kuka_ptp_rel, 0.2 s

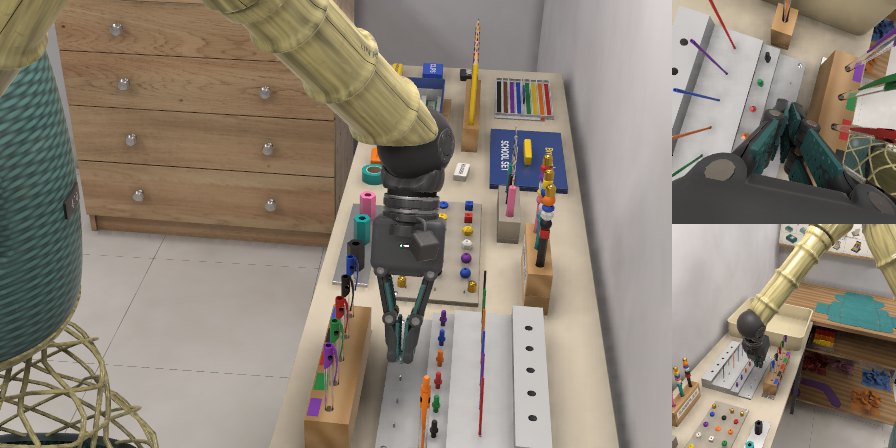R joints 144 18 23 116 -60 -64 151, 646 -246 72, -5 -42 -91, -99 12 0, 4. Torso joints 463. Camera 598 -1084 744, -3 85 -52, 100 3 0

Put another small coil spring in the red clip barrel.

PTP_REL {A1 3.28, A2 1.28, A3 1.28, A4 -0.52, A5 2.07, A6 -3.82, A7 -2.46}
GRIP(0.0)
